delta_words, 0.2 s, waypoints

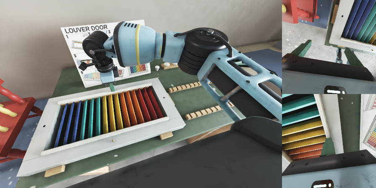R -140 345 318, 0 100 0, -27 0 96, 0. L -396 230 30, 0 100 0, 96 0 28, 110. Base. Camera 1259, 0 77 63, 100 0 0

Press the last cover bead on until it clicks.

R right 0 open 1 L right 0 B500500500
